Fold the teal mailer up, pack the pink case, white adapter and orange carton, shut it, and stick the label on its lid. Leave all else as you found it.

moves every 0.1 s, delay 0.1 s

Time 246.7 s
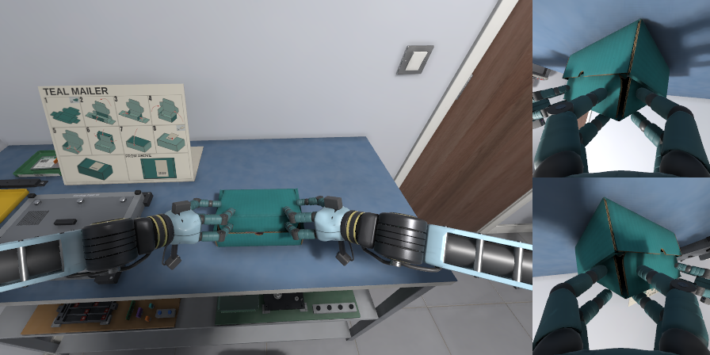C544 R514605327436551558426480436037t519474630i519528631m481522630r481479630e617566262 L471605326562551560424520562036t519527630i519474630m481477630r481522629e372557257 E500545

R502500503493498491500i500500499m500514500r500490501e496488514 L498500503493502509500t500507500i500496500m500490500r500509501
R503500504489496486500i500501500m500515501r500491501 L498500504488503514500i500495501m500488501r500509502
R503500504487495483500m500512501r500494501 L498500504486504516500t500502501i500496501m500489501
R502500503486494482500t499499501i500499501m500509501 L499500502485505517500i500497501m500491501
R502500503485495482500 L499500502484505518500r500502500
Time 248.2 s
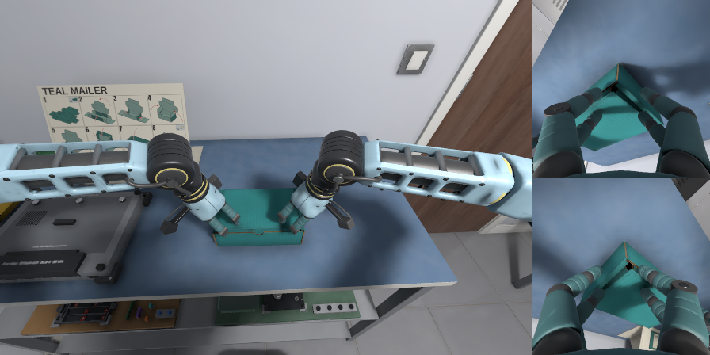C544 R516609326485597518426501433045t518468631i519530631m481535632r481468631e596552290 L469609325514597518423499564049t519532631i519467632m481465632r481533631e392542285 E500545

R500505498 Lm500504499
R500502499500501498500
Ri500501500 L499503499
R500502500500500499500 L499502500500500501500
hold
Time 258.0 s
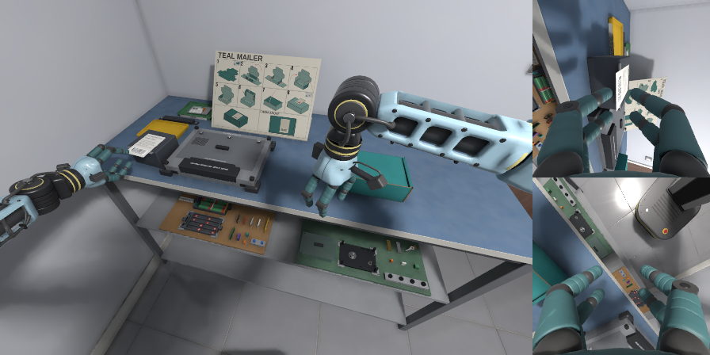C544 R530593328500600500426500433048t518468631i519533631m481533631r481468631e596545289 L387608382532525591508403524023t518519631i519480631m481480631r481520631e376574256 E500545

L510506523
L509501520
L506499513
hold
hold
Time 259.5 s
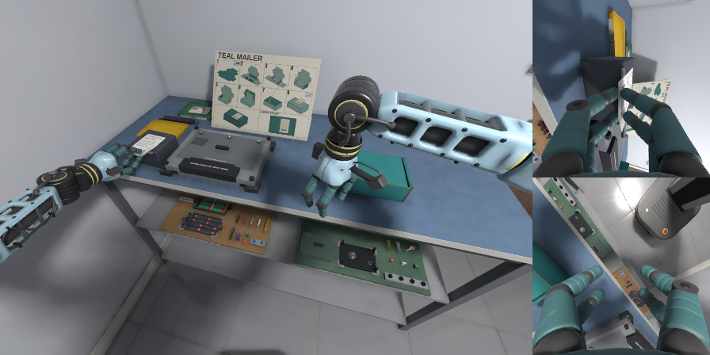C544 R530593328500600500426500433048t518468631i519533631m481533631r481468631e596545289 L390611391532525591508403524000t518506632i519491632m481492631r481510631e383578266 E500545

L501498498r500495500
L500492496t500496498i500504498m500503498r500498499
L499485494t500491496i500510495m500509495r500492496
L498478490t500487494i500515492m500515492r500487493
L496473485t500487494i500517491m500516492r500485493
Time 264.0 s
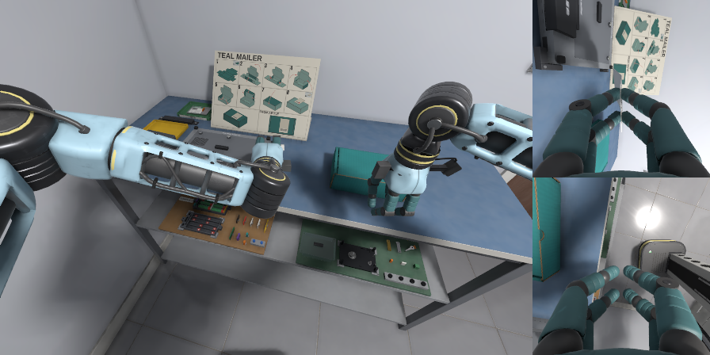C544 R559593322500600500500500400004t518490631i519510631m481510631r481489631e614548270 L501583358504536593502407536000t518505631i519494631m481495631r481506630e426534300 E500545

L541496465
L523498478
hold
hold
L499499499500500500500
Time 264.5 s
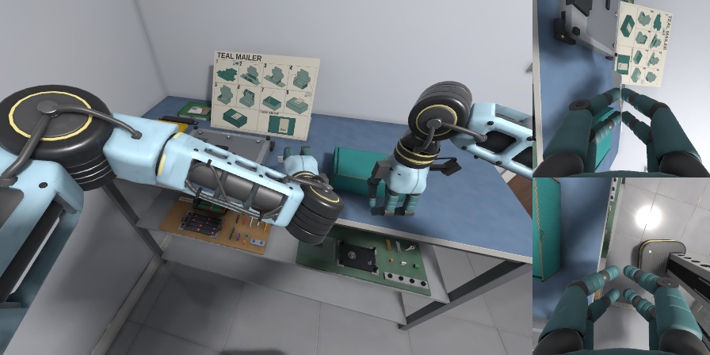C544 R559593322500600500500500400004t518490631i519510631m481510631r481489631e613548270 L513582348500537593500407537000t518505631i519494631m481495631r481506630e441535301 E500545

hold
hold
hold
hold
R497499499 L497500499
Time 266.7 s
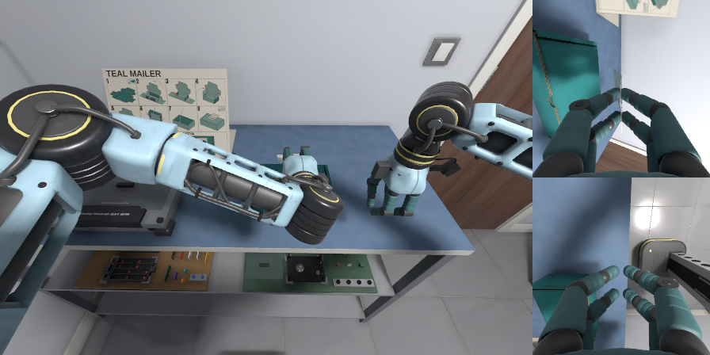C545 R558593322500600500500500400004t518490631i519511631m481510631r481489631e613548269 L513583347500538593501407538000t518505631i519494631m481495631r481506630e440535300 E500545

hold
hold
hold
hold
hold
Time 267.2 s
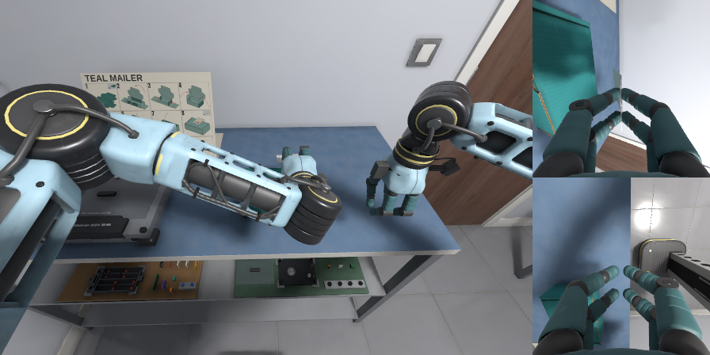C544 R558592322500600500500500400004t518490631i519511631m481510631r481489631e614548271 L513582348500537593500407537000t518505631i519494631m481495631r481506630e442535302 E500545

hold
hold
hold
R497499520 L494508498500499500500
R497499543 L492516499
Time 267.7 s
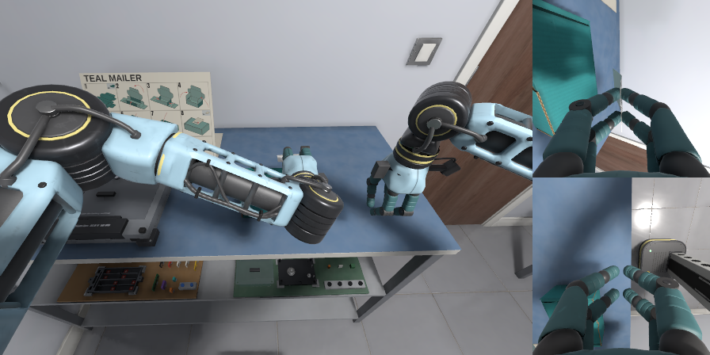C544 R558593322500600500500500400004t518490631i519511631m481510631r481489631e613548270 L513582348500537593500407537000t518505631i519494631m481495631r481506630e441535301 E500545

R495500561 L492516500500499499500
R494499566 L494510500500499499500
R494499566 Li500519489r500487493
R494498563502499499500
R495498551
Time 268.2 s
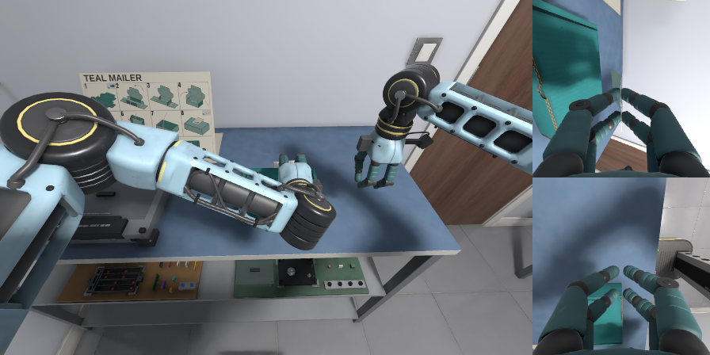C544 R557593344500600499500499400004t518490631i519511631m481510631r481489631e603548283 L511587348499537593499407537000t518505631i519494631m481495631r481506630e441537301 E500545

R496498536
R498499520
hold
hold
hold
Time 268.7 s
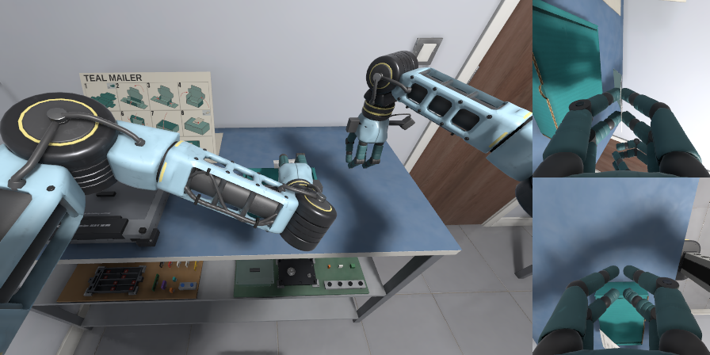C544 R556592359500600500501500400004t518490631i519511631m481510631r481489631e592547292 L511587347499538593499407538000t518505631i519494631m481495631r481506630e441537301 E500545

L499499499
hold
L499505504497500500500
L500516511491500500500
R489501503 L501525513486500500500
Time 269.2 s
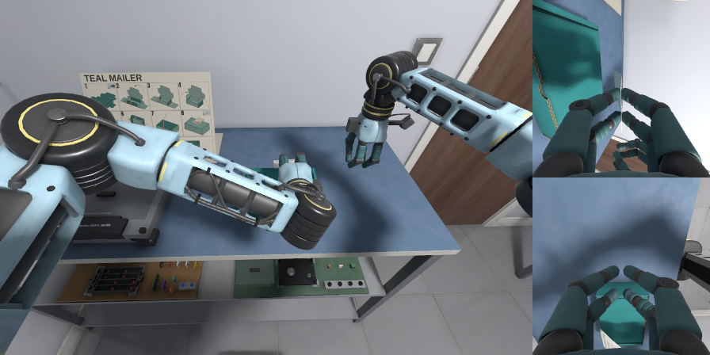C544 R556592359500600500501500400004t518490631i519511631m481510631r481489631e592547292 L511588348499539592499408539000t518505631i519494631m481495631r481506630e441537301 E500545

R472505510 L501527508485500500500
R455508517 L500525500487500500500
R444510521 L498522494488500500500
R439511522500499500500 L498521491488500499500
R438512521 L499521490488500499500
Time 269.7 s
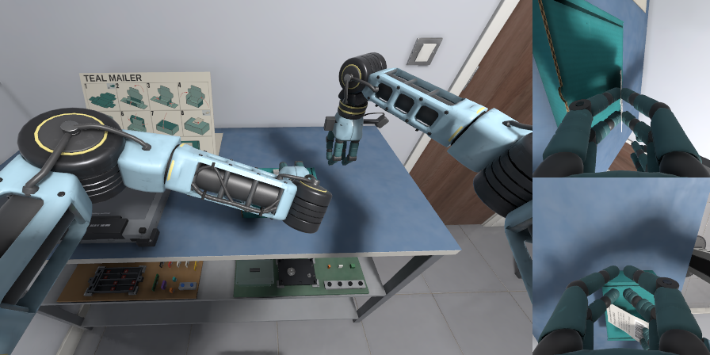C544 R542595365500600500501500400004t518490631i519511631m481510631r481489631e581547297 L511599350499556583500417556000t518505631i519494631m481495631r481507630e440542302 E500545

R443513516 L500517492491500499500
R452513509 L500511494494500500500
R460512501
R466511496
R468512493
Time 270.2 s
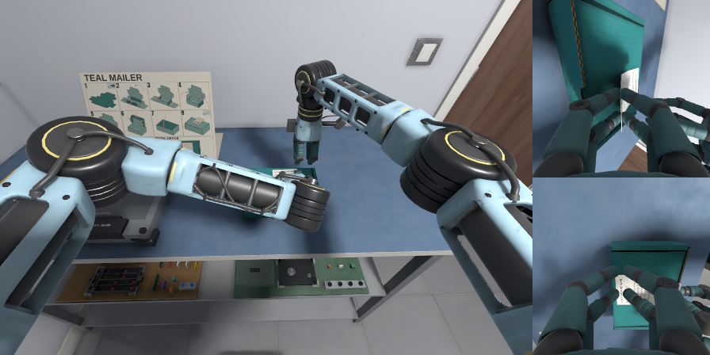C544 R522600370500600499502499400004t518490631i519511631m481510631r481489631e558549302 L512605347499564577499423564000t518505631i519494631m481495631r481507630e440545302 E500545

R469512492
R474514493
R484517495
R493518496
R498518497
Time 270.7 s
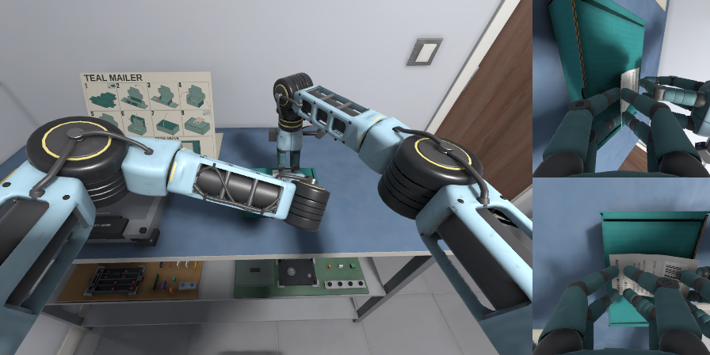C544 R512607369500600500502500400004t518490631i519511631m481510631r481489631e551552302 L512605348499564577499423564000t518505631i519494631m481495631r481507630e440545303 E500545

R500513498
hold
hold
Rt500498501
hold
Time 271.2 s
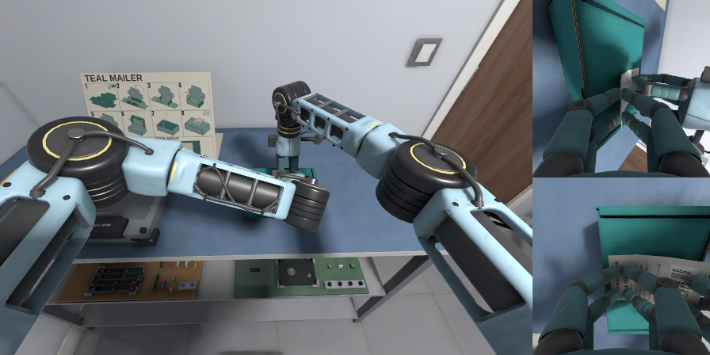C544 R511610369500600501502501400003t518491630i519511631m481510631r481490630e550554303 L512605348498564577499423564000t518505631i519494631m481495631r481506630e440545303 E500545

Rt501497501r500499501
Lt500492497i500514493m500510495r500490496
Lt500497499i500505498m500504499r500497499
Rt500496502r500499502 Lt500501500i500499500m500499500r500501500
Lt500503500i500497500m500497500r500503500
Rt500496502 Lt500505500i500495500m500495500r500505500
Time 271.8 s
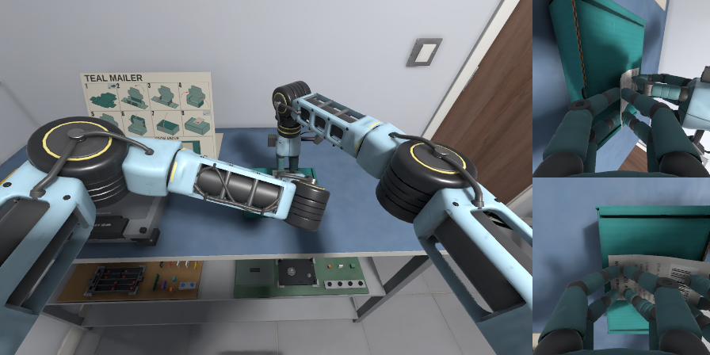C544 R511610369500600501502501400003t519491630i519511631m481510631r481490630e550554303 L512605348499564577499423564000t518506632i519493631m481494631r481507631e440545303 E500545

Lt500513499i500488499m500488499r500512500
R500505498499500500500 Lt500510499i500487499m500490499r500509500
Rt500496501 Li500489499m500493500r500505500
Rr500498501 Lt500501500i500493499m500498500
hold
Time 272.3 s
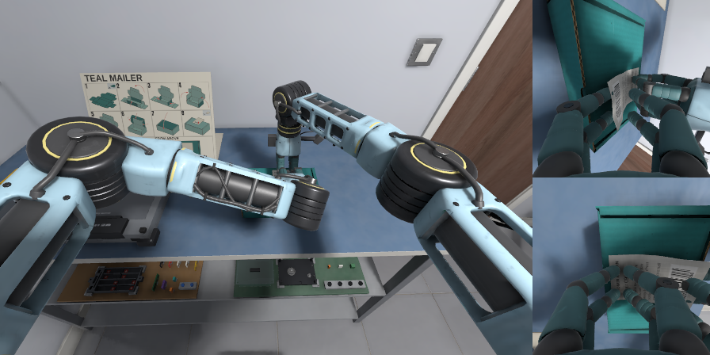C544 R511610369500600501501501400003t519491631i519511631m481510631r481491631e550554303 L512605348499564577499423564021t518518631i519481631m481483631r481517631e440545303 E500545

Lt500503500i500494499m500497500r500504500
Rt500495502r500497501 L499498498
L499497497m500497500
hold
Li500499500
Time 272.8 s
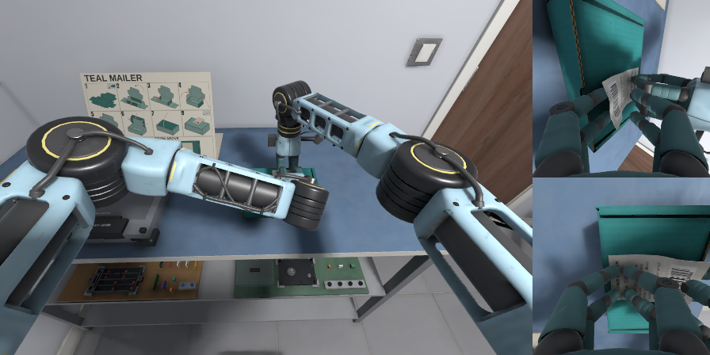C544 R511610369500600500501500400004t519490631i519511631m481510631r481490631e550554303 L512605348499564577499423564029t518521631i519475630m481480631r481521631e440545303 E500545

hold
Rr500497502 Li500500501
Rt500495502 Li500501500
Rr500497502 Li500502500
Rt500495502 Li500502500
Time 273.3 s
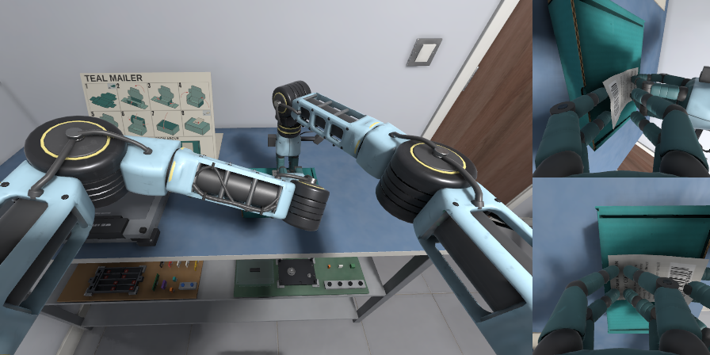C544 R511610369500600501501501400004t519490631i519511631m481510631r481490631e550554303 L512604348499564577499423564029t518521631i519476631m481479631r481521631e440545303 E500545

L500499498i500503500
Rr500497501 L500500497
L500500497
L500500496
L500500494
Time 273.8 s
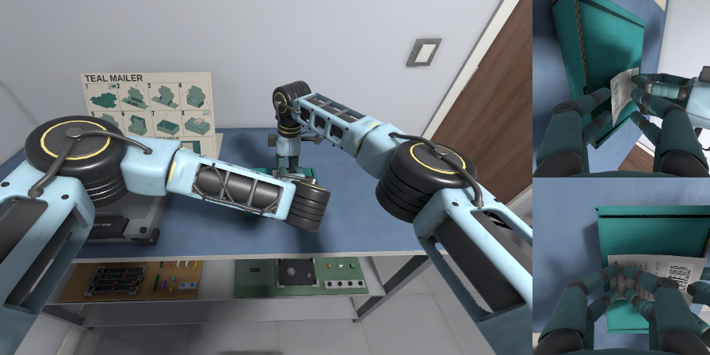C544 R511610369500600501501501400005t519489631i519511631m481510631r481489631e550554303 L512604347499564577499423564026t518521631i519479631m481479631r481521631e440545303 E500545

L500500492
L500500491
L500499488
Rt499496502 L499497483
L492494478
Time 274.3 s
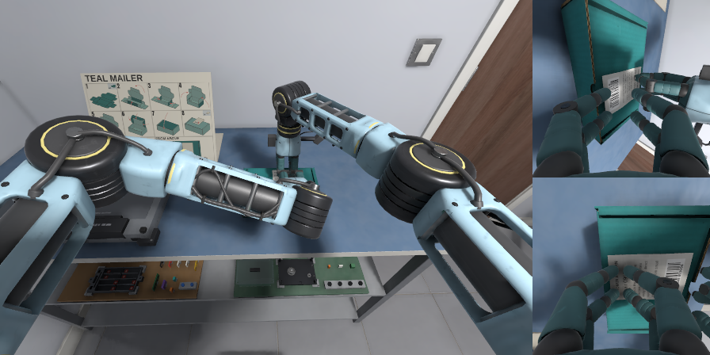C544 R511610369500600501501501400005t519489631i519511631m481510631r481489631e550554303 L512604344499564577499423564026t518521631i519479631m481479631r481521631e440545303 E500545

L481489475
L466484475e468485497
L452480476e456481493
L443478477
L439477477
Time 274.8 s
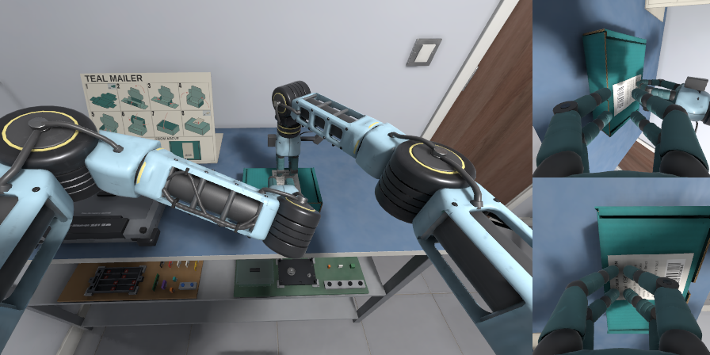C544 R511610369500600501501501400005t518489631i519511631m481510631r481489631e550554303 L503599334499564577499423564026t518521631i519479631m481479631r481521631e431541302 E500545

L449481481
L467488488
Rt500497501
R501505499
hold
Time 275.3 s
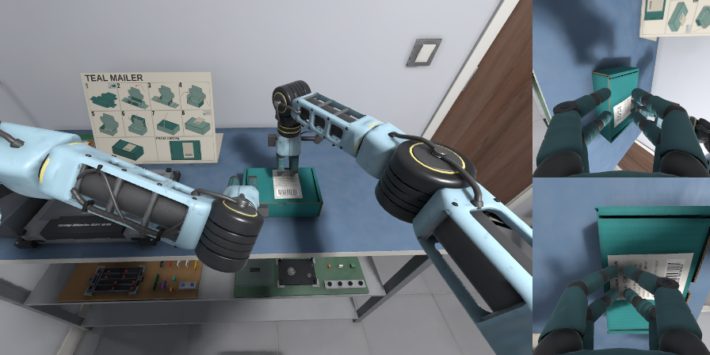C544 R511609369500600501501501400005t518489631i519511631m481510631r481489631e550554303 L485592328499564577499423564026t518521631i519479631m481479631r481521631e414535297 E500545

hold
hold
hold
L501500500
L501500501
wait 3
R500503494
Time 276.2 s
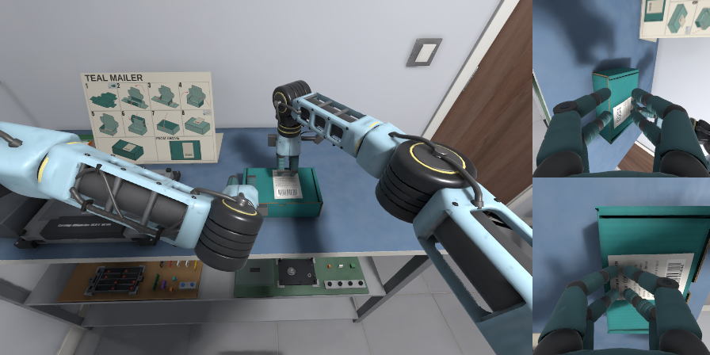C544 R511610369500600501501501400005t519489631i519511631m481510631r481490631e550554303 L485592328499564577499423564026t518521631i519479631m481479631r481521631e414535297 E500545

R500502489
R501502482
R501503477r500500501
R502504473t500501500r500501500
R502504471t500502500
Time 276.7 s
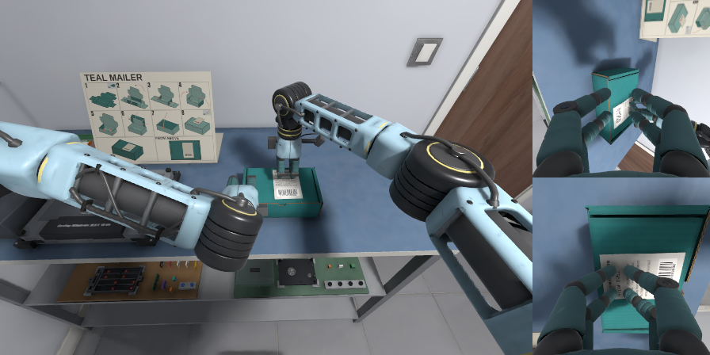C544 R511609365500600501501501400008t519486632i519511631m481510631r481487632e557554303 L485592328499564577499423564026t518521631i519479631m481479631r481521631e414535297 E500545

R502504471t500503499r500502499e525501497 L501500499
R502504471r500503499e521499498
R501504471t500503500i500501501
R501504473t500503500r500503500
R501503480r500502500
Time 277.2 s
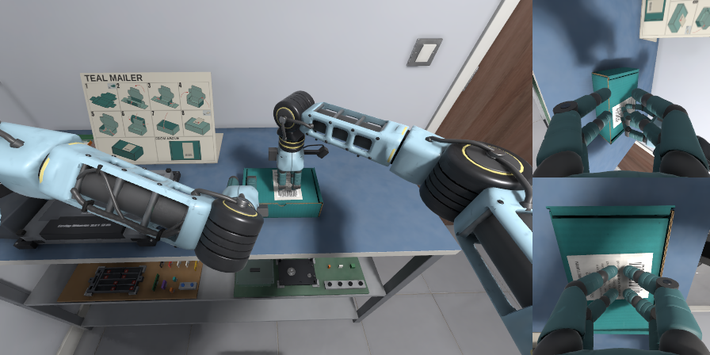C544 R511610354500600501501501400006t519488631i519510631m481510631r481488631e568553302 L485593328499564577499423564026t518521631i519479631m481479631r481521631e414535297 E500545

hold
hold
hold
Rt500501499r500499499
hold
R501496498
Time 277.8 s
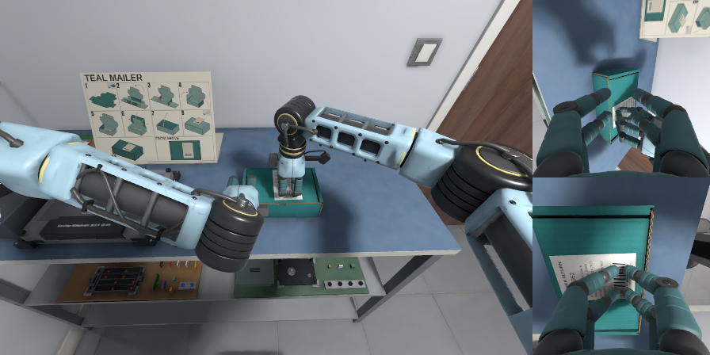C544 R511610350500600500502500400005t519490631i519511631m481510631r481490631e571553301 L485593328499564577499423564026t518521631i519479631m481479631r481521631e414535297 E500545

R501483497
R506471496t500487500i500512500m500513500r500487500
R515466494t500475500i500523499m500524500r500476500
R529469493t500470500i500529499m500530500r500471500
R544474492i500522500r500478500
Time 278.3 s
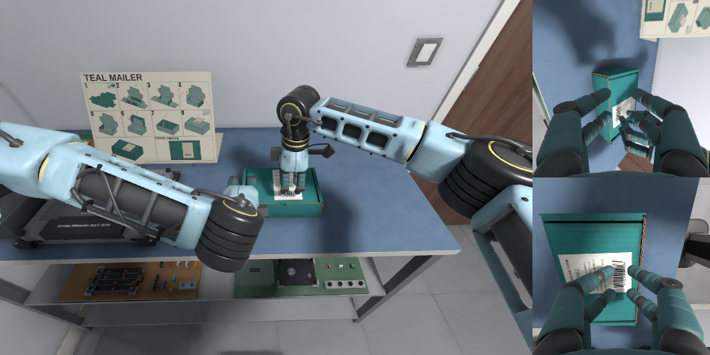C544 R513603348500600500501500400024t519479631i519520632m481520631r481480631e573550300 L485593327499564577499423564026t518521631i519479631m481479631r481521631e414535297 E500545

R554479491t500489500i500513500
R559480491
R561481491
R561481490
R561481490
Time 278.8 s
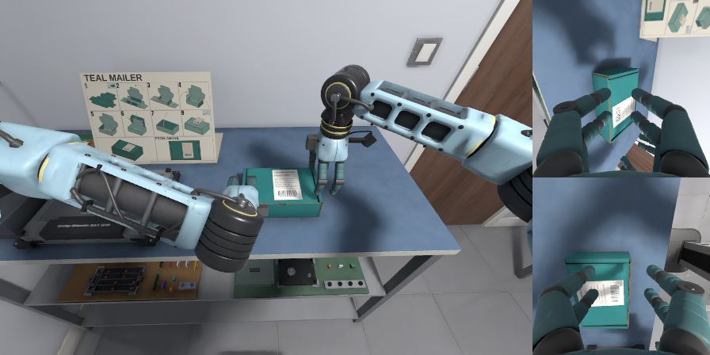C544 R536593345499600500501500400067t519458631i519541631m481542631r481458631e593547291 L485593328499564577499423564026t518521631i519479631m481479631r481521631e413535297 E500545

R561481490
R551485492
R532491494
R514495497
hold
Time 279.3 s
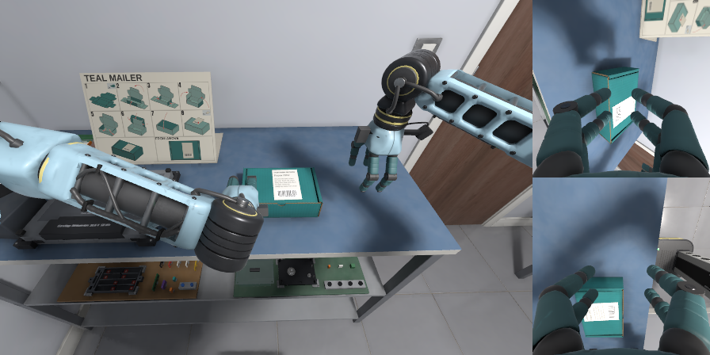C544 R556587342499600500501500400067t519458631i519542631m481542631r481458631e603546283 L485593328499564577499423564026t518521631i519479631m481479631r481521631e413535297 E500545

hold
hold
hold
hold
hold
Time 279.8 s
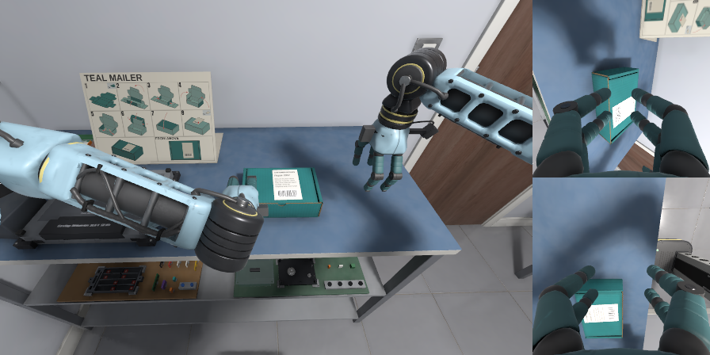C544 R557587342500600500501500400067t519458631i519542631m481542631r481458631e603546283 L485593328499564577499423564026t518521631i519479631m481479631r481521631e413535297 E500545

hold
hold
hold
hold
hold
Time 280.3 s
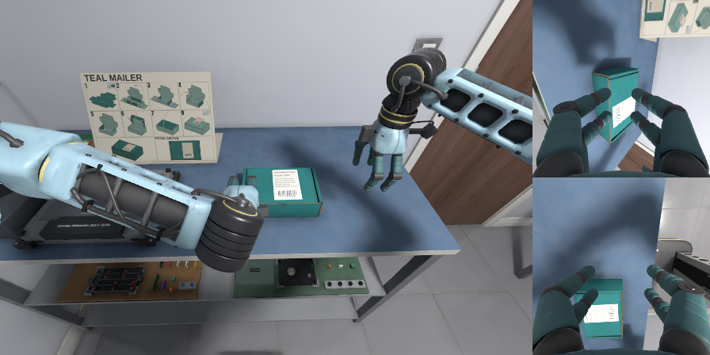C544 R557587342500600500501500400067t519458631i519542631m481542631r481458631e603546283 L485593328499564577499423564026t518521631i519479631m481479631r481521631e413535297 E500545

done
